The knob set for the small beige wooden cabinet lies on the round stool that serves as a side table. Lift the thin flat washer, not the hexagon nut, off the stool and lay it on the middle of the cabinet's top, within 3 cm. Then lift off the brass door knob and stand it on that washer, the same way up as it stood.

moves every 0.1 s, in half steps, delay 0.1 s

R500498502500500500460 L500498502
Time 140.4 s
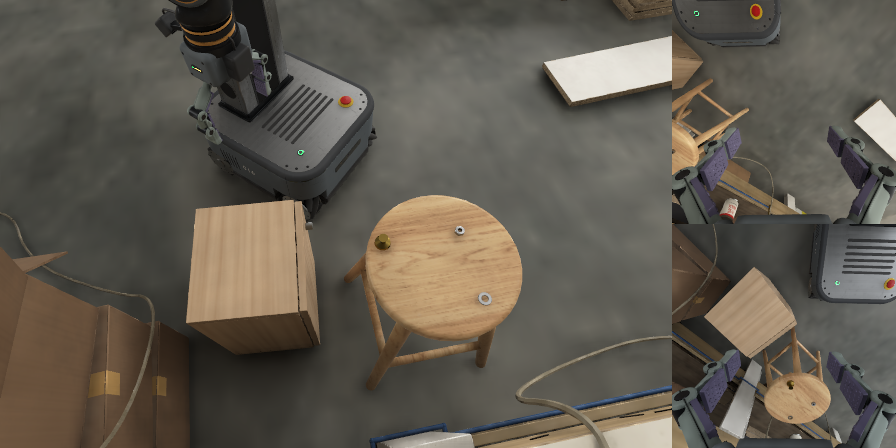C562 R460620362500600500557500582106e388525369 L573619457500600500557500582106e506572502

R513496494498500498460
R535494479495502495460
R566492461491502491460
R592492449488504486460
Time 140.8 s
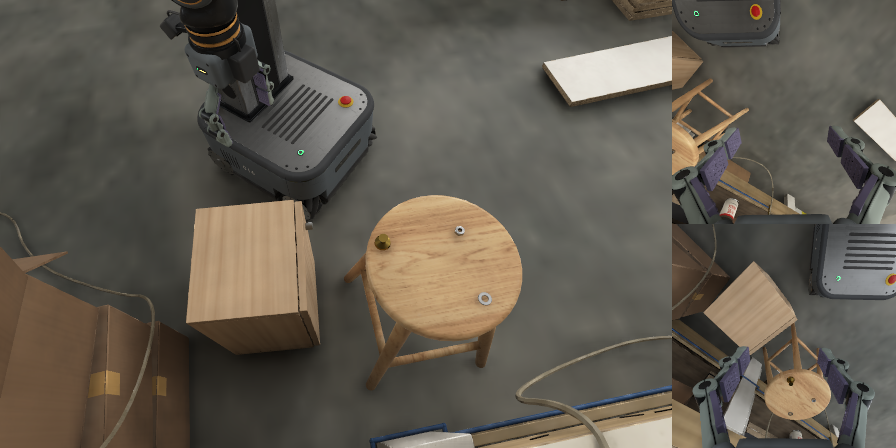C562 R463619360502600499557500582081e388528372 L573619457500600500557500582106e506572502

R608490441486504484462
R616488438485504482500
R616488436485504482500
R617488434485504482500
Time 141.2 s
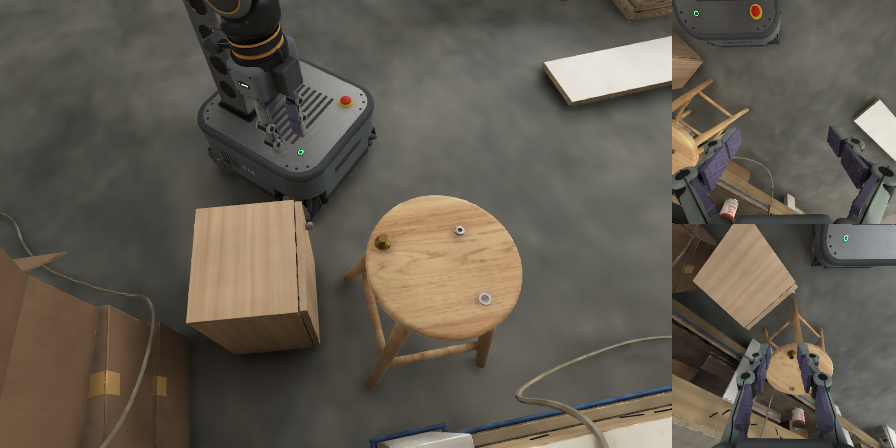C562 R482618350511599492559500581036e398551383 L573619457500600500557500583106e506572502

R617488434484506484500
R617486434484506484500
R617486434485504482500
R615486434485504482500
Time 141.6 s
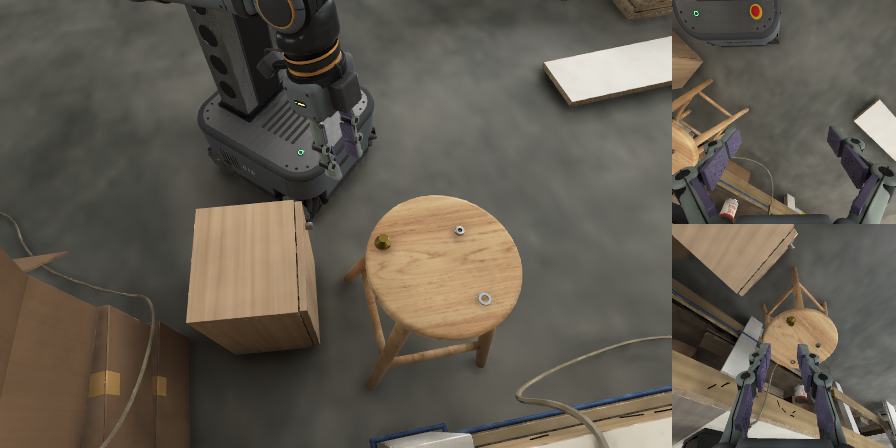C562 R503616338520596483562501579036e418564389 L573619457500600500557500583106e506572502

R615488434485504482500
R615488434483506481500
R615486434483506481500
R615486434483504481500
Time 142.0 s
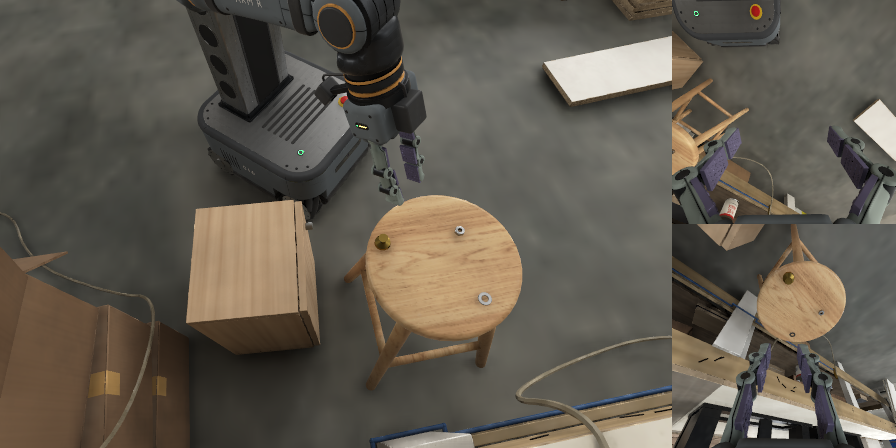C562 R523615326530592475564500577036e438567388 L573619457500600500557500583106e506572502

R615484434485504482500
R615486434485504482500
R611486435485506482500
R606486437484506484500
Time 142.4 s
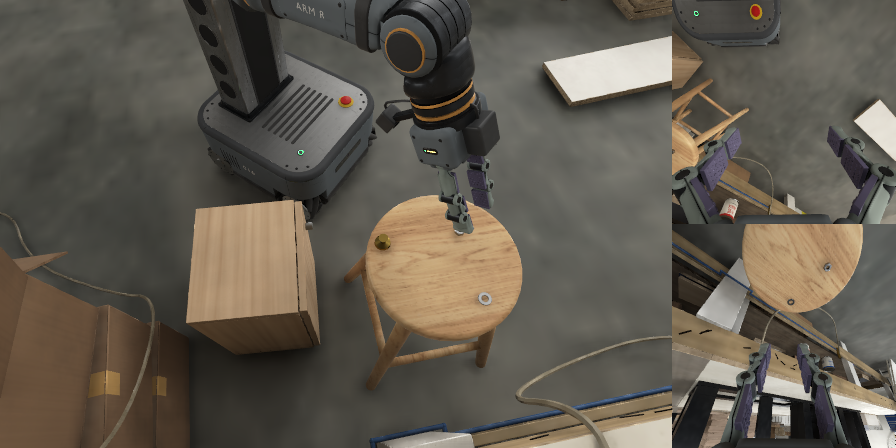C562 R544613314538586467565500576036e456563385 L573619457500600500557500583106e506572502

R593486445486504486500
R575488456488504488500
R547492470491502491500
R522494485
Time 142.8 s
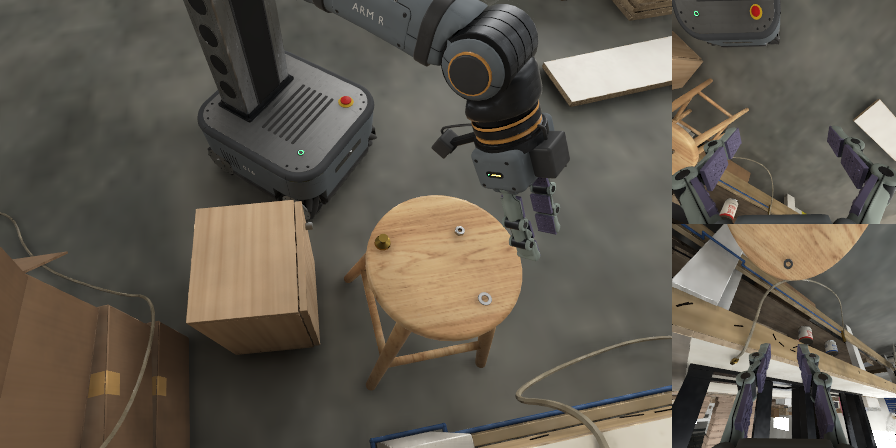C562 R560612305544580459567500574036e472554381 L573619457500600500557500582106e506572502

hold
R498496500
hold
hold
hold
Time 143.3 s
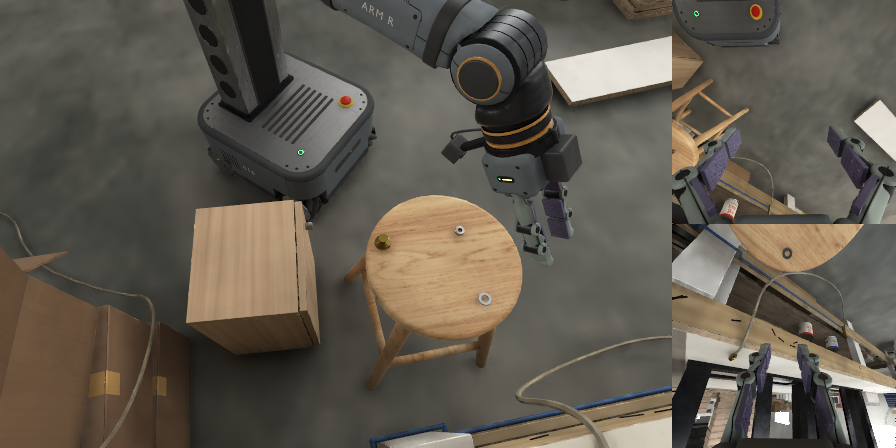C562 R562611304545579458567500574036e475552380 L573619457500600500556500583106e506572502

hold
R496494501
hold
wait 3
R498500502 L498502500
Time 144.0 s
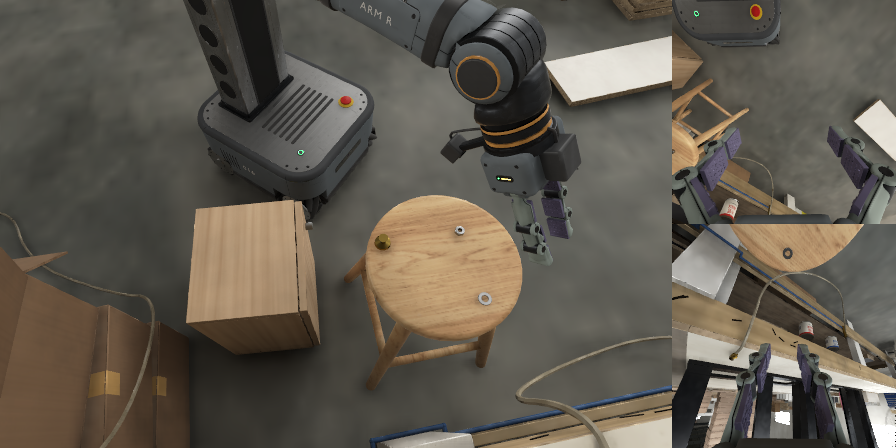C562 R562611304545579458568500574036e474552380 L573619457500600500557500582106e506572502

R498508502e502508498 L498510502e502510498
R498520502e502520498 L498520502e502522498
R498532502e502534498 L500532502e504536501
R500542502e504540499 L500542500e504544499
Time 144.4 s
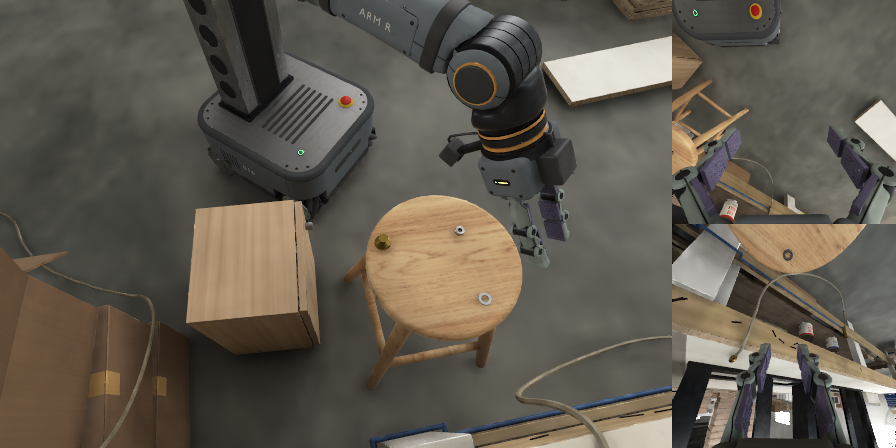C562 R561613304545579458568500574036e474554380 L572622457500600500557500582106e506574502

R500552502e504544499 L500554500e502548498
R500560502e507544497 L500562502e500550500
R498556502e505546497 L498558502e502550500
R498550502e504546499 L498552502e502550500
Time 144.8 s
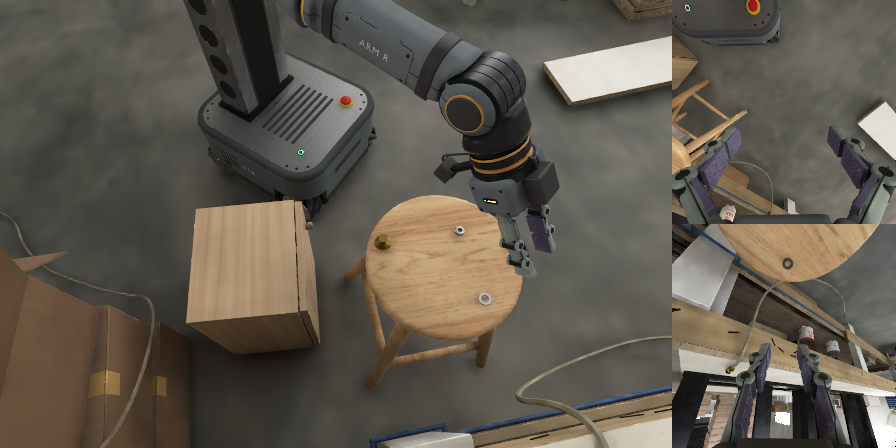C562 R561623304545579458568500574036e475562380 L573632457500600500557500582106e506582502

R498546502e502546498 L500546500e502550498
R498544502e502546498 L500544500e502550498
R500546502e504546499 L500546500e502550498
R500544502e502548498 L500546502e502550498
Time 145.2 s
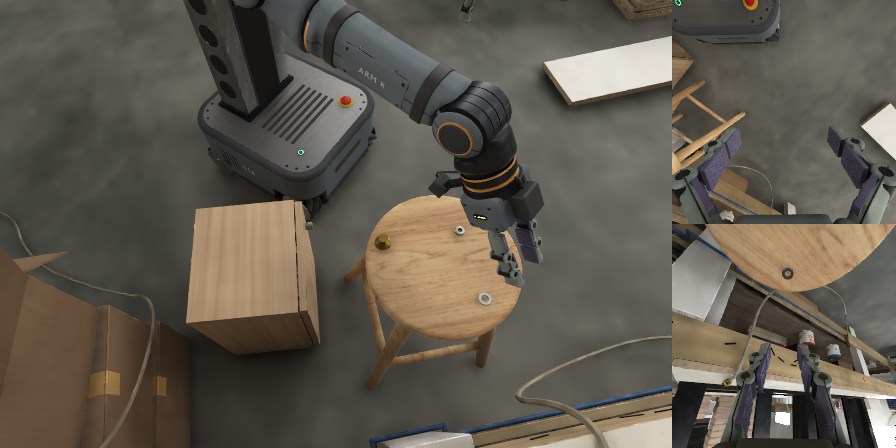C562 R561632304545579458568500574036e475570380 L573641457500600500557500583106e506591502

R500548502e504548499 L498550502e502550500
R498548502e502548498 L500550502e502550500
R498548502e502546498 L498548502e502550498
R498546502e502546498 L500548500e502550498
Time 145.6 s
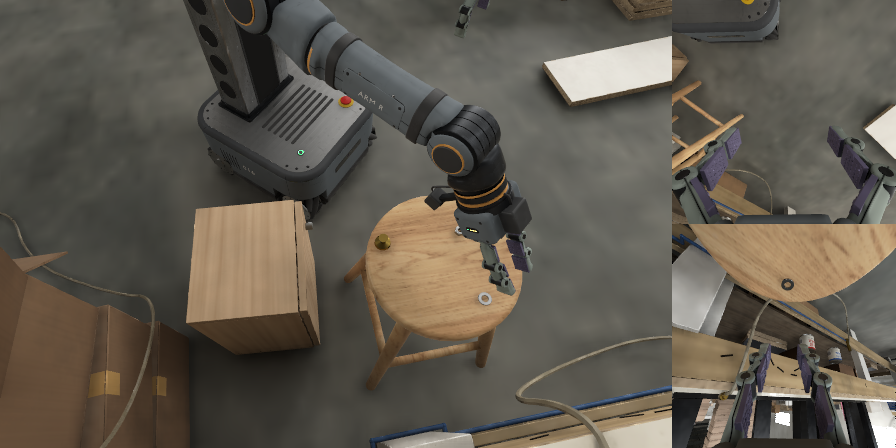C562 R561641304545579458568500574036e475579380 L573650457500600500557500583106e506600502

R498544502e502546498 L500546500e502550498
R498544502e502546498 L500546500e502550498
R500544502e502546498 L500546502e502550498
R500546500e504546499 L498548502e502550500
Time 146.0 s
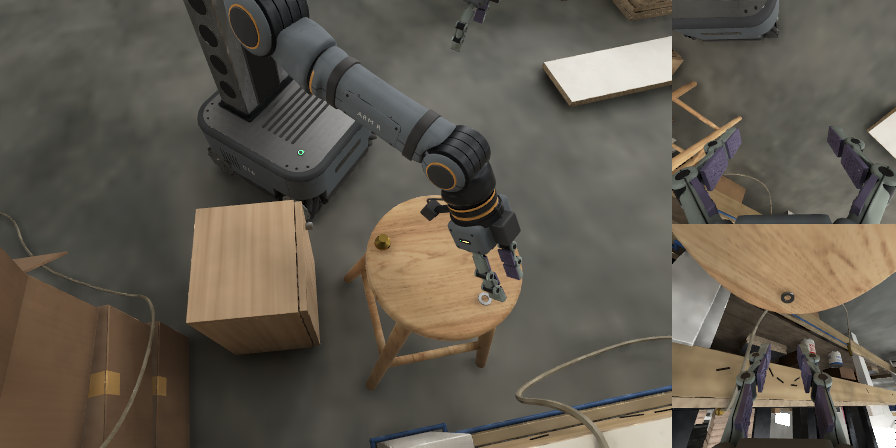C562 R561650304545579458568500574036e475588380 L573659457500600500557500583106e506608502

R500548500e504546499 L498548502e502550500
R498548502e502546498 L498548500e502550498
R498546502e502546498 L500546500e502548498
R498544502e502546498 L500544500e502548498
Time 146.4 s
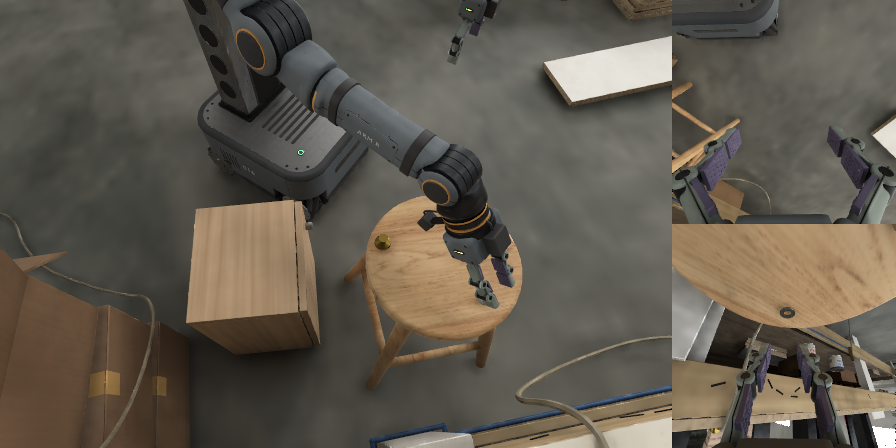C562 R561659304545579458568500574036e475597380 L573667457500600500557500583106e506617502

R500538502e502548498 L500540502e502548498
R500528502e500546500 L500530502e504546499
R498516502e500532500 L500518502e502532498
hold
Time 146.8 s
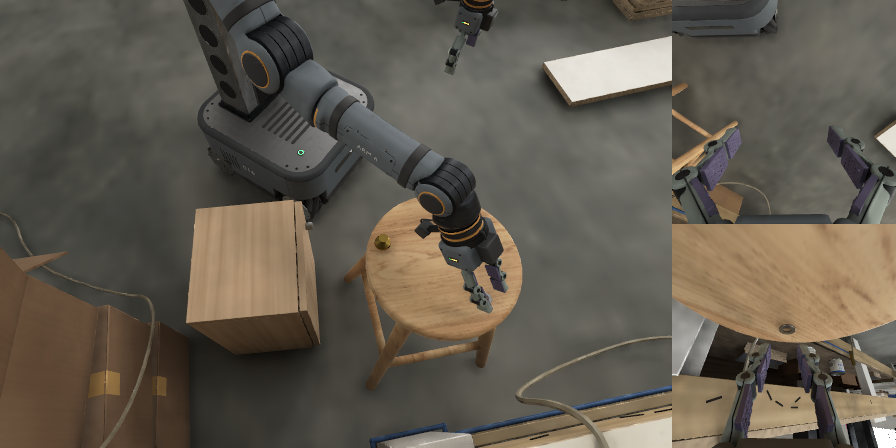C562 R562666304545579458568500574036e474606380 L573674457500600500557500582106e506626502

hold
hold
R503510505
R505520507
